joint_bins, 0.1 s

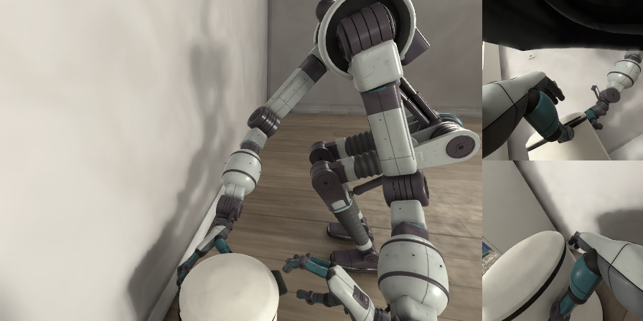R joints 87 -10 -105 59 -142 -1 -97, 496 528 289, -50 71 -50, 82 58 0, 119, tips 21 -42 131, 30 158 133, 6 159 133. L joints 20 0 72 84 127 -97 -101, 273 561 382, 88 -29 -37, -35 11 -93, 70, tips 22 -13 153, 30 -103 155, 6 -103 154. Torso joints 133. Camera 297 1028 923, 21 -88 -42, -98 -22 -3

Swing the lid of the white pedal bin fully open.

128 128 128 128 128 128 128 255 128 129 130 128 126 129 128 127 129 129 128 127 129 127 130 128 151 128 128 128 128 128 128 128 128 128 128
